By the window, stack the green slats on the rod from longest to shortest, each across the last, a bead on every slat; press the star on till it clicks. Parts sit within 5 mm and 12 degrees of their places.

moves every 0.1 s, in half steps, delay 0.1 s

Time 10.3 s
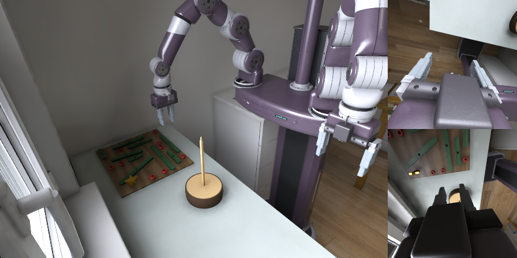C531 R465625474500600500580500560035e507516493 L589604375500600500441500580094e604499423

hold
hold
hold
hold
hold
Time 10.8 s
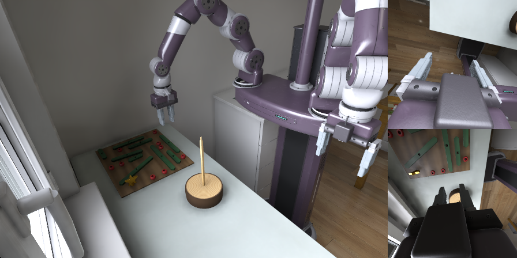C531 R465625474500600500580500560035e507516493 L589604375500600500441500580094e604499423

hold
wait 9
R501512503
R497526505
R493544508
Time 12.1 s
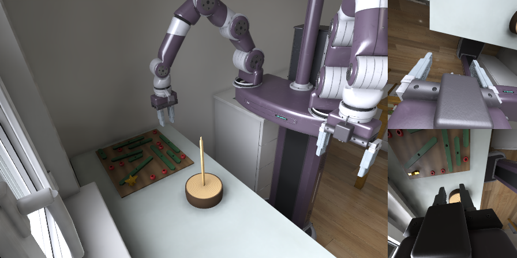C531 R465628474500600500580500560035e505518493 L589604375500600500441500580094e604499423

R492558509500502500500
R491576511
R490588513
R490592513499502502500
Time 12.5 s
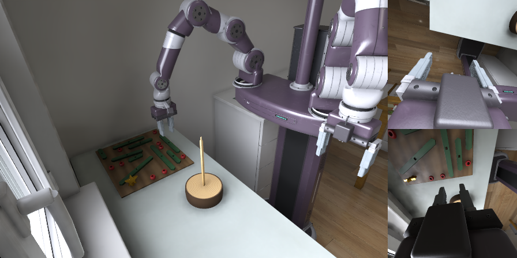C531 R463644476501600501580499560035e497528490 L589604375500600500441500580094e604499423

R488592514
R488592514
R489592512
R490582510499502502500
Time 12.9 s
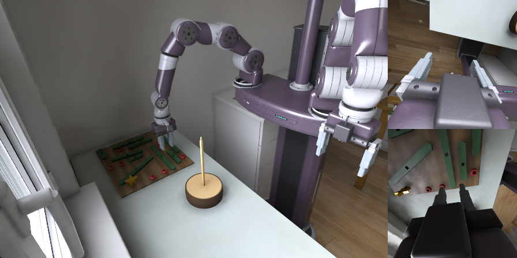C531 R460665478501600500581499559035e488544489 L589604375500600500441500580094e604499423

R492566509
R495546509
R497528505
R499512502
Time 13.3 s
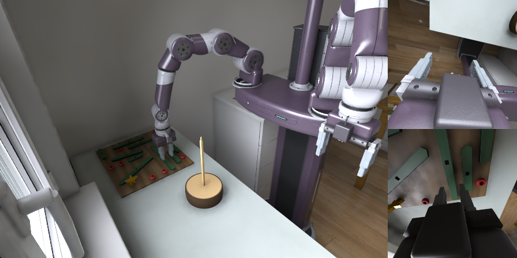C531 R458676480501600500581499558035e484554489 L589604375500600500441500580094e604499423

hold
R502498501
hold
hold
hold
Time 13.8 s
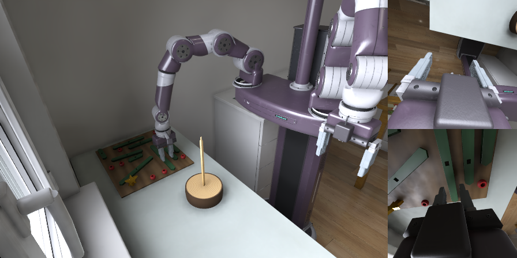C531 R458677480500600500581500558035e484555489 L589604375500600500441500580094e604499423

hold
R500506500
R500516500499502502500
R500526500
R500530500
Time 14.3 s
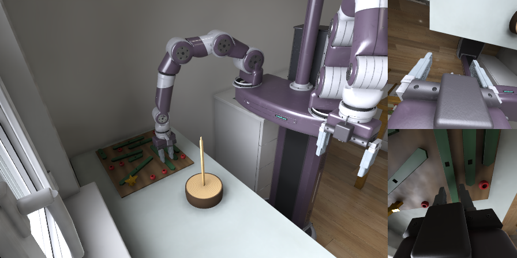C531 R458680480500600500582500557035e483558489 L589604375500600500441500580094e604499423

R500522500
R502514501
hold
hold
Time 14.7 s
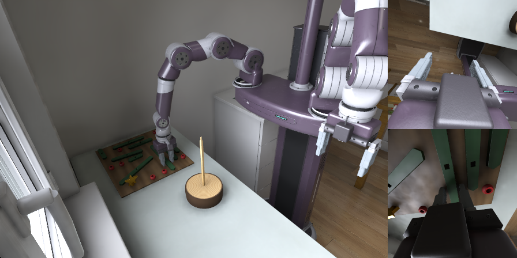C531 R458684479500600500582500557035e482561489 L589604375500600500441500580094e604499423

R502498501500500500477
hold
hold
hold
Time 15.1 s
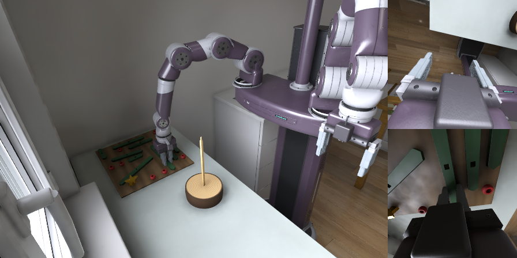C531 R458684479500600500582500557021e482561489 L589604375500600500441500580094e604499423

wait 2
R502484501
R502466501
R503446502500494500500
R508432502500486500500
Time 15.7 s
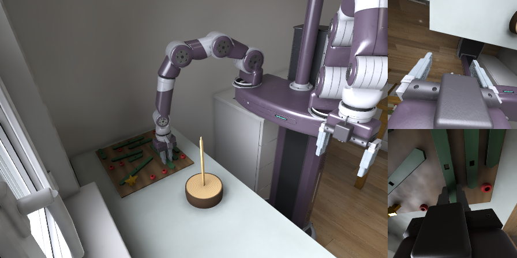C531 R458679480500600500582501558021e484555489 L589604375500600500441500580094e604499423

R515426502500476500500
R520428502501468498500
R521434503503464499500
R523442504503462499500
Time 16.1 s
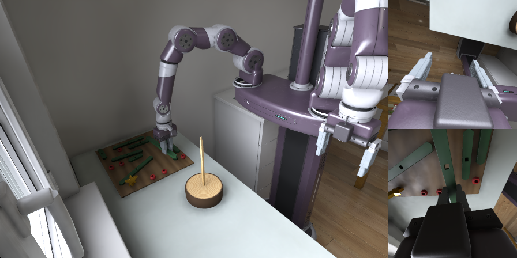C531 R461664480499600500569501572021e489541490 L589604375500600500441500580094e604499423

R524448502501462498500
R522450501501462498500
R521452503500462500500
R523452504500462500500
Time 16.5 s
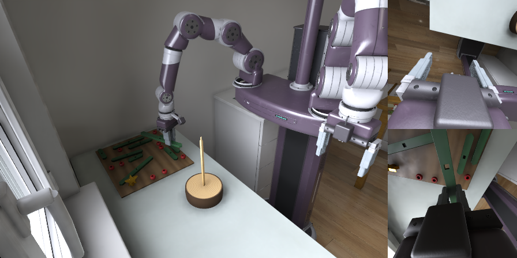C531 R466652480499600500543501590021e495531492 L589604375500600500441500580094e604499423

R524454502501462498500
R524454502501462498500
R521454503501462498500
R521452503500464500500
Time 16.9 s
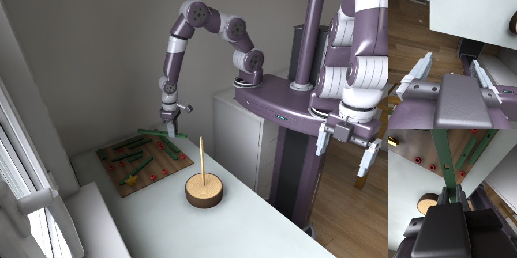C531 R470643480499600500519500598021e502523493 L589604375500600500441500580094e604499423

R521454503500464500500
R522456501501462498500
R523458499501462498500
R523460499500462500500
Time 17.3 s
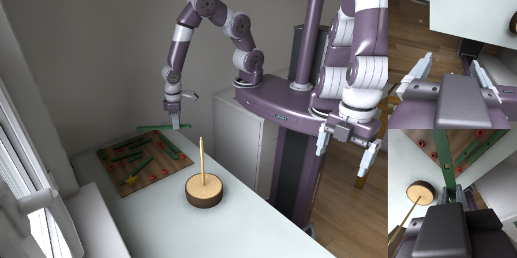C531 R475633481500600500490500600021e509515496 L589604375500600500441500580094e604499423

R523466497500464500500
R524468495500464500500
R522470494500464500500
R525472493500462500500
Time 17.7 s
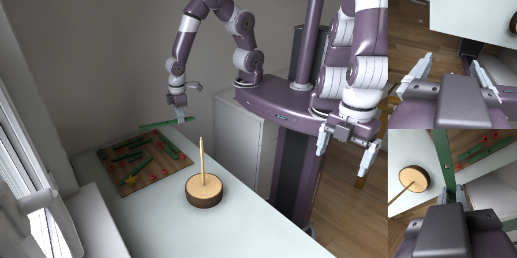C531 R480625479499600499460500592021e516510497 L589604375500600500441500580094e604499423

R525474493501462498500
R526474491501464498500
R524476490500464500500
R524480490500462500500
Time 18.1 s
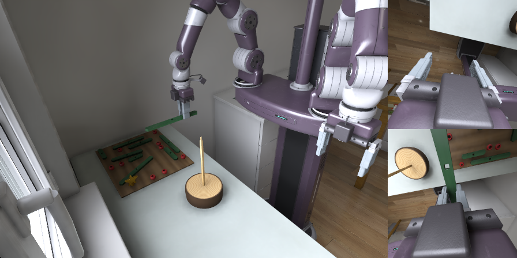C531 R485621477500600500439500579021e522507498 L589604375500600500441500580094e604499423

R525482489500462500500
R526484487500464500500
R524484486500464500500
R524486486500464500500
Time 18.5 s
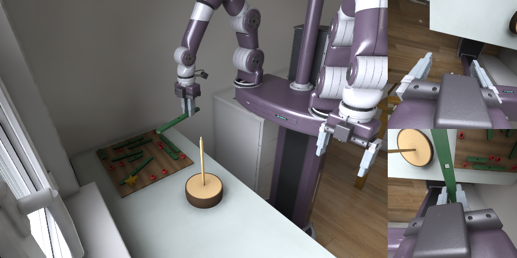C531 R490617474499600500417499556021e527505498 L589604375500600500441500580094e604499423

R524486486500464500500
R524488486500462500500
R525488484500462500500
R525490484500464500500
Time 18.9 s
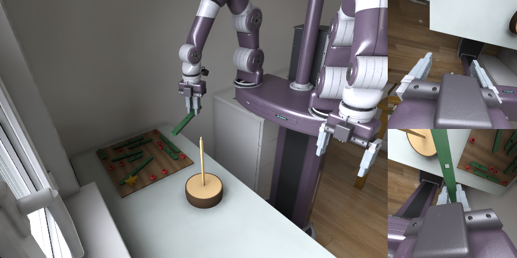C531 R495614471499600500406499534021e531503498 L589604375500600500441500580094e604499423

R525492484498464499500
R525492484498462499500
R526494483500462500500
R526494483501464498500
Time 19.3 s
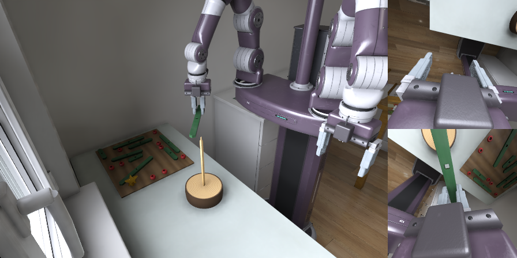C531 R500613467499600500400499506021e534502498 L589604375500600500441500580094e604499423

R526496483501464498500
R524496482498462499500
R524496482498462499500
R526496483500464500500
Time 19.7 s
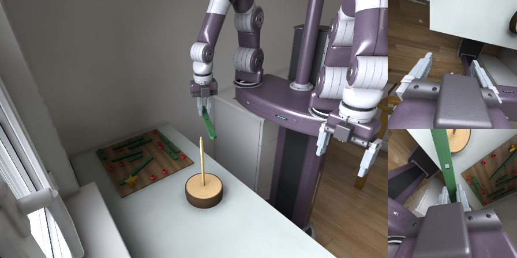C531 R505612463500600500403500477021e537502497 L589604375500600500441500580094e604499423

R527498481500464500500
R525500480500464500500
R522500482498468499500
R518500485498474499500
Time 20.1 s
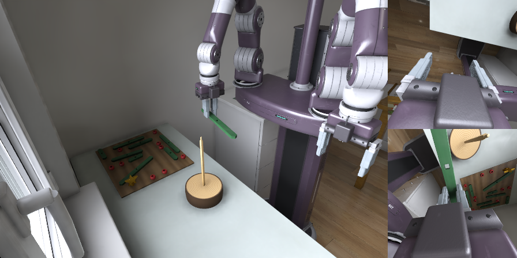C531 R511612458499600501412499452021e538502495 L589604375500600500441500580094e604499423

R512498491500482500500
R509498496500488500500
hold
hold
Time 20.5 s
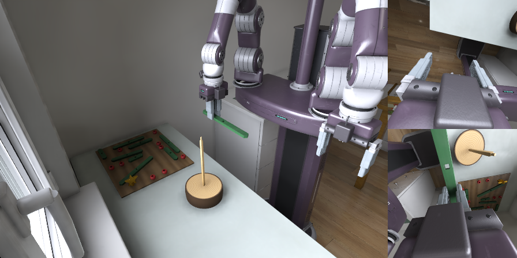C531 R513612456499600500419500441021e539502494 L589604375500600500441500580094e604499423

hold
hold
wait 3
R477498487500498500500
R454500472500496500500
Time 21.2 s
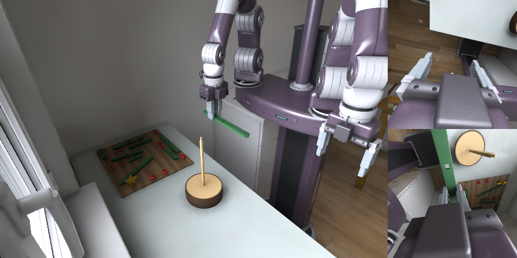C531 R513612456499600500419500441021e538503493 L589604375500600500441500580094e604499423

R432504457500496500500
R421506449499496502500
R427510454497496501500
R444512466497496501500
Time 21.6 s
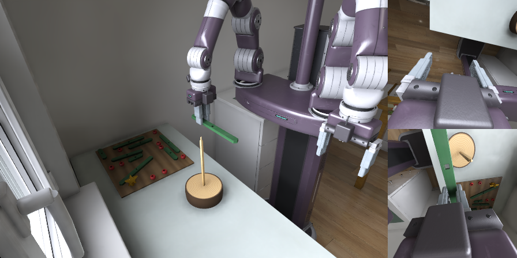C531 R496614445501600501421501438021e528508484 L589604375500600500441500580094e604499423

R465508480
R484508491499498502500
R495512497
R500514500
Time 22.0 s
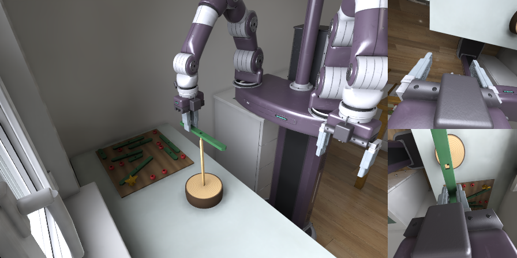C531 R491616442500600500422500437021e524512481 L589604375500600500441500580094e604499423

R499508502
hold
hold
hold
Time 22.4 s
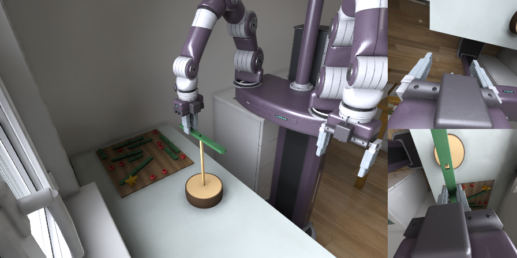C531 R491618442500600500422500437021e524512480 L589604375500600500441500580094e604499423

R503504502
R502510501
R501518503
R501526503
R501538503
